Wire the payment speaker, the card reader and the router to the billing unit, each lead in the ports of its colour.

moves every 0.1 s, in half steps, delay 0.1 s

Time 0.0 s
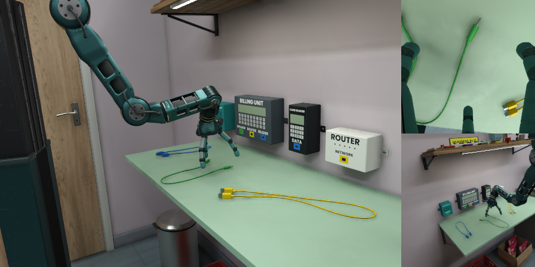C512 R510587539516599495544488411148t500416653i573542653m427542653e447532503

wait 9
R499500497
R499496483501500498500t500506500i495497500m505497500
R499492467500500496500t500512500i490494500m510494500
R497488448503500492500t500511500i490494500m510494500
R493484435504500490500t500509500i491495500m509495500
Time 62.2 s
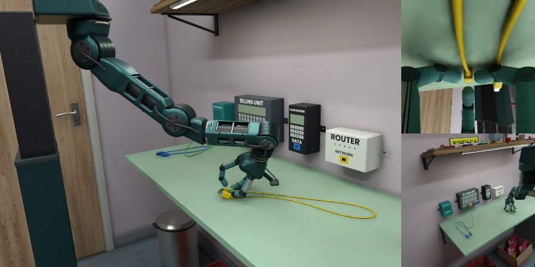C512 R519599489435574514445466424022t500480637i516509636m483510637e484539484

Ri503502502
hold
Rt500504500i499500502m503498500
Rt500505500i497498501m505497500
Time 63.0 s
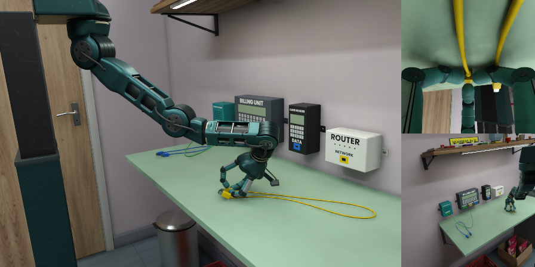C512 R519599488435575514445466424012t500485637i513508637m488507637e484539484

Rm505497499
Rt500503498i496498498m504498497
Rt500505497i495497497m504497496
R498504503
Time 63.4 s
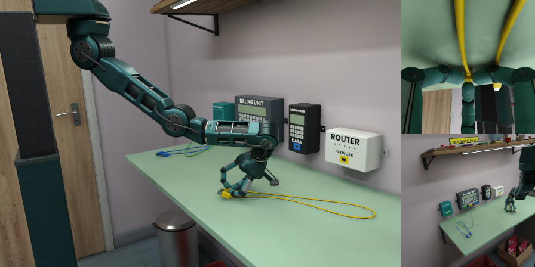C512 R519599489435575514445466424010t500485637i514508636m491505636e484539484

R498498503i494497497
R498490503t500505497i494496496m503498498
R498478503i493496496m503498498
R499466502t500506496i492495495m503498498
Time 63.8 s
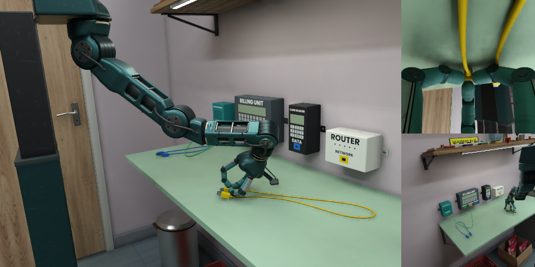C512 R519598489435574514445466424008t500486637i514508636m494503633e484539484

R498464499t500507496m504498498
R498478499i491495494m504498498
R500492500t500508495i490494493m504498498
Rt500508494i489494492m504498497
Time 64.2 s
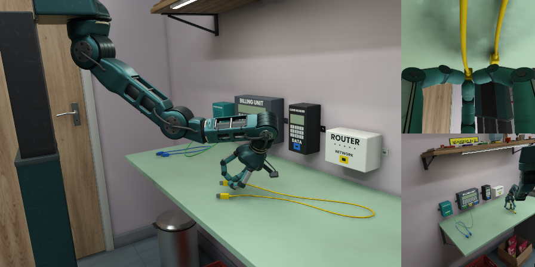C512 R519593489435575515445467424006t500486637i513508637m496502632e483540484

hold
hold
hold
R506484509500494496500t500509494i489493491m501499500
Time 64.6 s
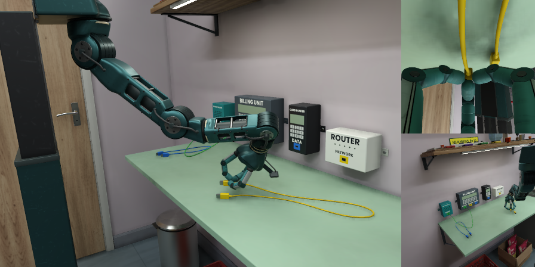C512 R519592489435574515445466424005t500486637i513508637m498501631e483540484

R515470521501490491500
R524470534501484484500
R527480540499478478500
R526488545499472476500
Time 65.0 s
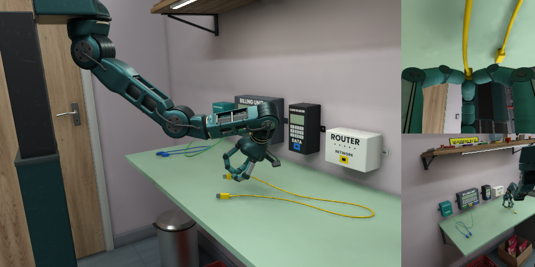C512 R523588494440580509449471419005t500486637i514508637m498501631e483540487

R526492545497472475500
R525494544497472475500t500509493i488493490m500500501
R520496543499470476500
R519498542499470476500
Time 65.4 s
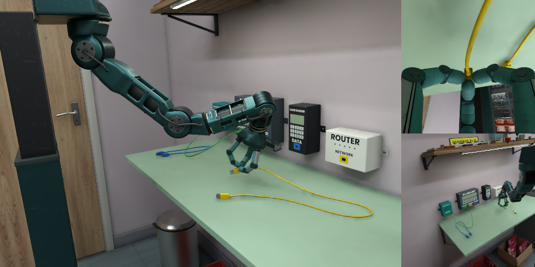C512 R529586502455589496462477410005t500486637i513508637m498501631e483542494

R517498541499470476500
R515498540499470476500
R513498539498468477500
R512498538498468477500i489492490m500500502
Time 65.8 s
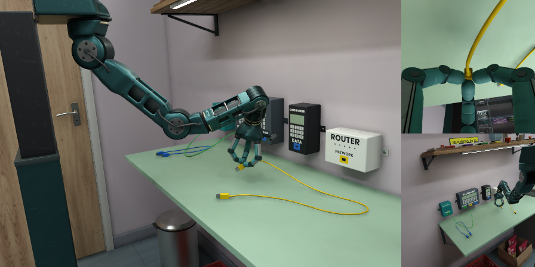C512 R533586510473596487479481404005t500486637i513508637m498501631e481545500

R510498537496468476500i489492491
R508498536496470476500i489492490
R508498536497468479500i489492490m500501503
R509498534497468479500i489492490
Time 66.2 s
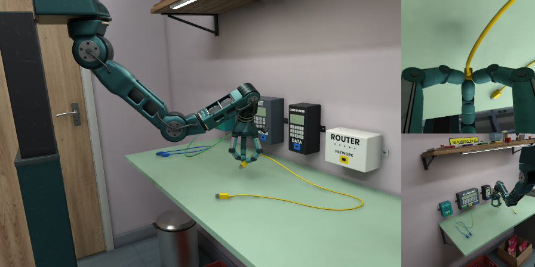C512 R535586517491598481496480402005t500486637i513508637m498501631e478548506

R507500535497468479500i489491490
R505498534497468479500i489491490m501500500
R505496534497468479500i489491490
R503496533495466481500i489491490
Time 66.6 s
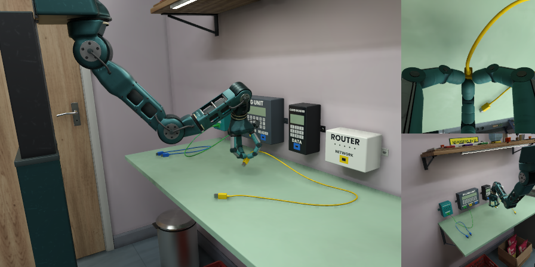C512 R538585525513597478518476405005t500486637i513508637m497502633e474550510

R504496531495466481500i489491491
R504498531495466481500i489491491
R503496533497468479500i489491491
R502496532495468481500i489491491
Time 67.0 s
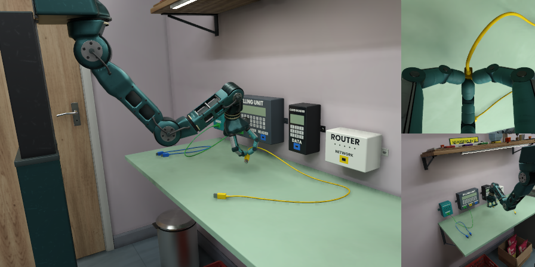C512 R539585532532593480537469412005t500486637i513508637m497502633e470553513

R502496532495466481500i489491491
R503494530495466481500i489491491
R502496527497468482500i489491491
R501496517498480487500i489491491
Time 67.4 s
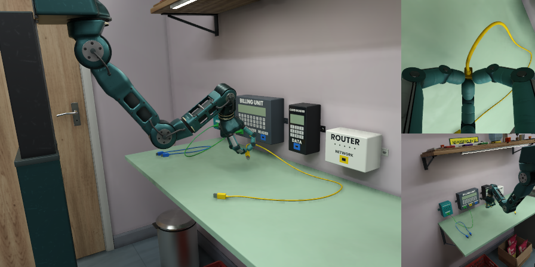C512 R540583538549586487551459424005t500486637i513508637m497502633e465556515

Ri489491491
Ri489491491
Ri489491491
Ri489491491
R501498510499488494500i489491491
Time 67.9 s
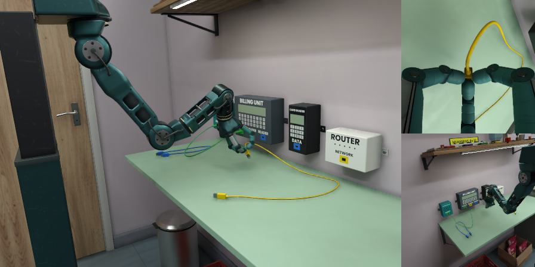C512 R541583540553584490554457428005t500486637i513508637m497502633e464557515

R501496522498476487500i489491491
R501496529498468480500i489491491
R501494529499466478500i489491491
R501496529501466479500i489491491
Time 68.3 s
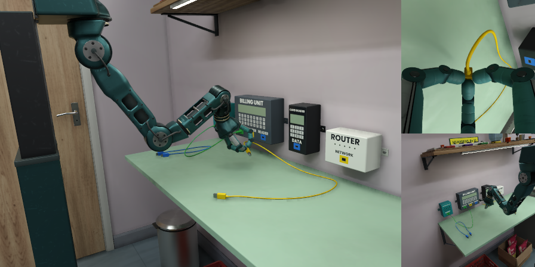C512 R541582544561579497560452436005t500486637i513508637m497502633e461558515

R501494529501466479500i489491491
R500496531503466480500i489491491m501500500
R500494531503466480500i489491491
R501494529505466480500i489491491m501500500
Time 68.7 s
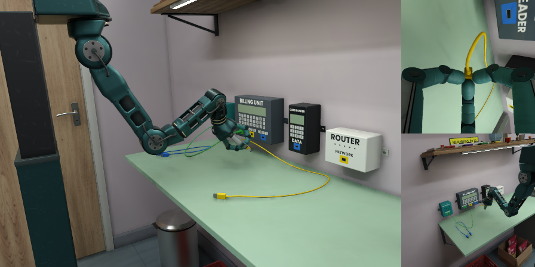C512 R542581551571568516567442454005t500486637i513508637m497502633e457560514

R501494529505468480500i489491491m501500500
R501494529507468481500i489491491m501500500
R500496531507466481500i489491491m501500500
R499496528510466480500i489491491m501500500
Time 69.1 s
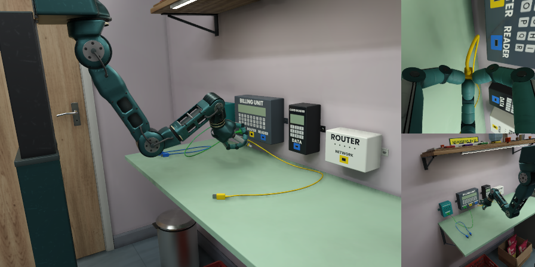C512 R542579558574557536567434467005t500486637i513508637m497502633e455562513

R499496528512468481500i489490491m501500500
R498496529512468481500i489490491m501500500
R497498531513468482500i489490490m501500500
R497498531513468482500i489490490m501500500
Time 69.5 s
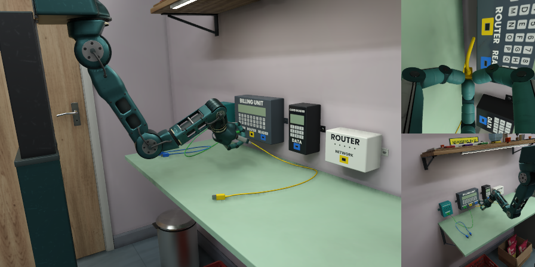C512 R542578565570543557564426477005t500486637i513508637m497502633e453563511

R498498529515468483500i489490490m501500500
R498498529518468483500i489490490m501500500
R497500531518468483500i489490490m501500500
R496502533518470483500i489490490m501500500
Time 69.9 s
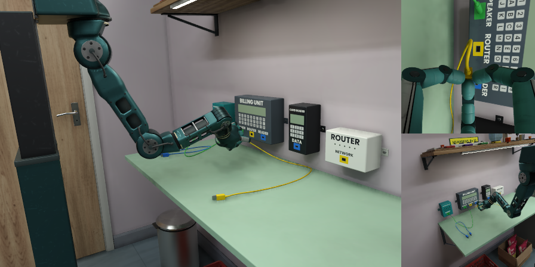C512 R541577572559528576559421483005t500486637i513508637m497502633e455562509

R497502531519470484500i489490490m501500500
R496504528519472484500i489490490m501500500
R498504529517476484500i489490490m501500500
R505506529515480488500i489490490m501500500
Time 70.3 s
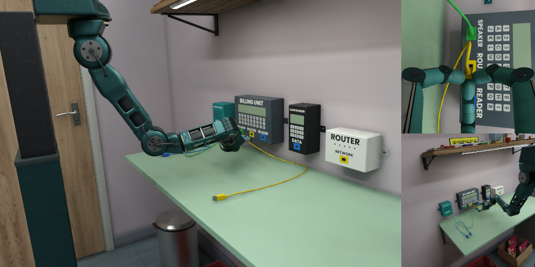C512 R540578579544510589552416483005t500486637i513508637m497502633e459560510

R515504528511486490500i489490490m501500500
R520502524507492493500i489490490m501500500
R521502520504496498500i489490490m501500500
R513500510i489490490
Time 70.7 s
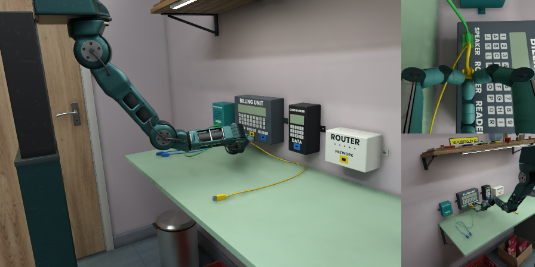C512 R543578584537501593548414482005t500486637i513508637m497502633e466556512

R505498503500500500500i489490490
R500500500i489490490
Ri489490490
Ri489490490m500501500
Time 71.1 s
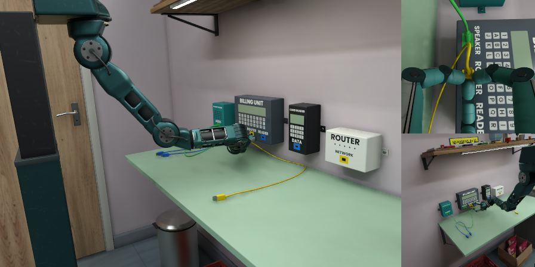C512 R544578585536501593548414482005t500486637i513508637m497502633e469554512

R502500501501494498500i489490490
R504502500502488497500i489490490
R509502501504486498500i489491491m503498497
R509502501504484498500t500507495i492493494m500500499
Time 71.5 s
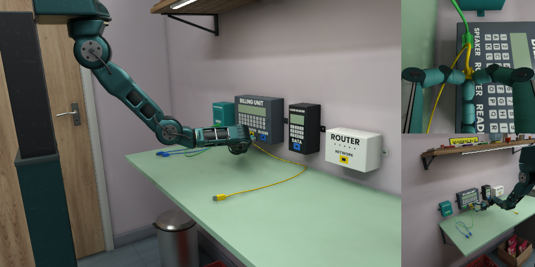C512 R545578585531499595548414483005t500486637i513508637m497502633e471552513

R508500503502484497500i492493494
R506500501502484497500i492493494
R503500502i492493493
R505500503500496500500i492493493
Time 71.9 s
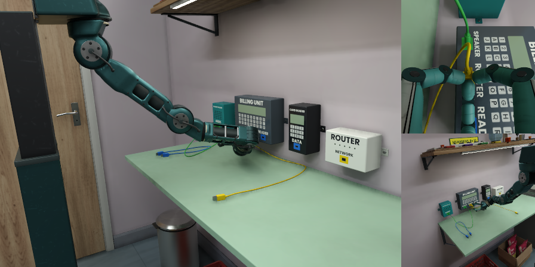C512 R546578586521496598548413487005t500486637i514508637m497502632e481543514

R507500504i492493493
R508498505500500500500i492493493
R508502505500508500500i492493493
R508502503500520500500i492493493
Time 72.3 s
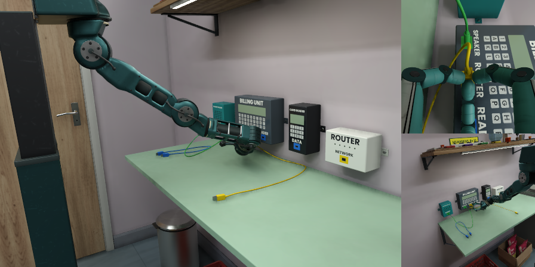C512 R547578586520496598548413487005t500486637i514508637m497502632e486538515

R506500501500528500500i492493493
R503498502502532501500t500508494i490492492m502499499
R503498502502532501500t500509493i489491491m503498498
R503500502502520501500i489490490
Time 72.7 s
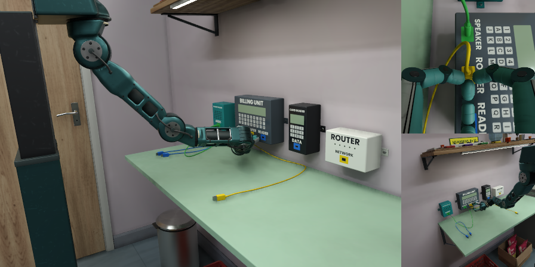C512 R549578586539496592545414477005t500486637i514508637m498501632e474550514

Ri489491491
Rt500510493i488490490m503498498
R503500502500500500500t500511492i487489489m504498497
Rt500512491i485488487m505497496
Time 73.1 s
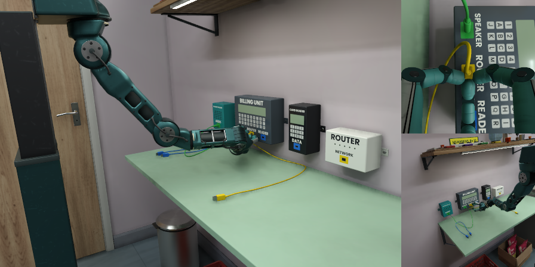C512 R549578586544496590544414474004t500486637i514508637m499501631e469554514

Ri485488487
Rt500515488i482486483m506496494
Rt500520483i476483474m512493487
R504500500i475483474m513493487
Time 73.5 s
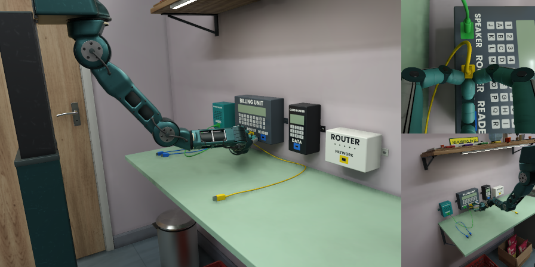C512 R549578587544496590544414475003t500486637i514508637m501500629e469554514

R506500501t501521482i475482473m510494491
R508498503i475483473m503498499
R510498506i475483474m499500504
R514500508i475483474m499501503
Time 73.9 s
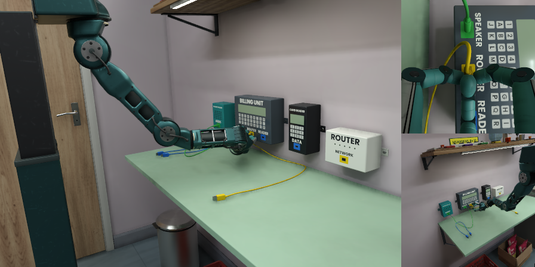C512 R549578586544496590544414475012t500486637i514508637m511493619e469553514

R517498511i475483474m500500501
R515498510i475483474m501500499
R515498510t500523482i471483473m503498498
R517498511
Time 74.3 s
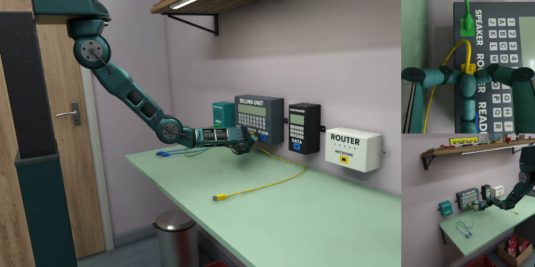C512 R551579588544496590544414475012t500486637i514508637m512493620e471551515

R518498509m501499502
hold
R512498507i470483470m498501505
hold
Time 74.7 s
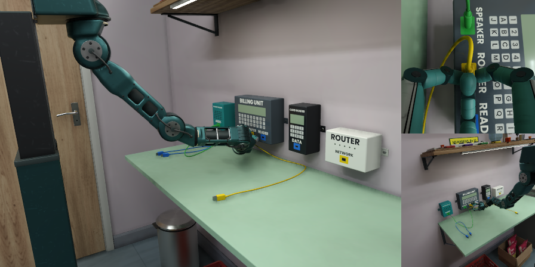C512 R552579588544496590544414475014t500488637i515508639m515491617e474550515

hold
hold
R504498505500516500500t500513491i481489485m499501502
R499500502500530500500t500501499i498499499m500500501
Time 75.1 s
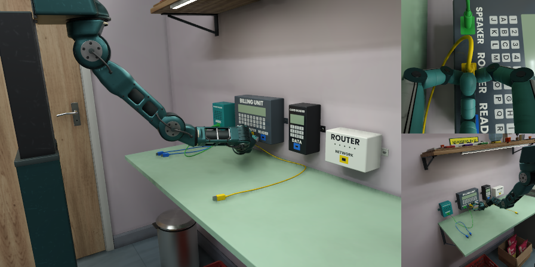C512 R552579588544496590544414475014t500488637i515508639m515491618e474550515

R496500500500536500500t500499499i501500500m499500500
R496498500502534501500t500498499i502501500m498501501
R493498500502524501500t500498500i502501500m497502502
R491500499500514500500t500497500i503502500m497502503
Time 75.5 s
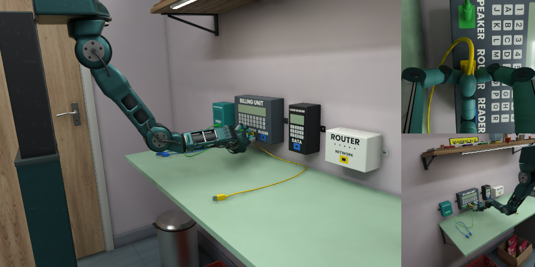C512 R552578587563496578538414465015t500486637i515509639m514492616e461558515

R488500500500502500500t500493500i505503499m484509511
R484500499497494501500t500494499i503502498m475515515
R479500499497486501500t500498499i500500498m468519517
R478500498494478501500i497498499m471517513
